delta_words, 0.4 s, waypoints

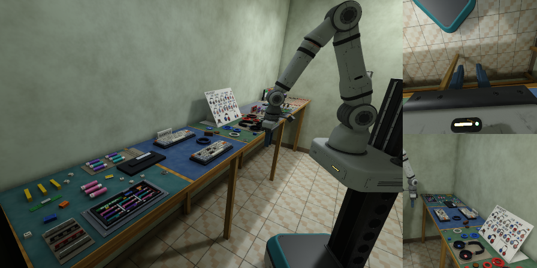R 338 381 894, 0 100 0, -62 0 -78, 25. Base. Camera 523, 1 36 93, 100 -3 0

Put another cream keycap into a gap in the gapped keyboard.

R left 1 tipaway 0 B536500503
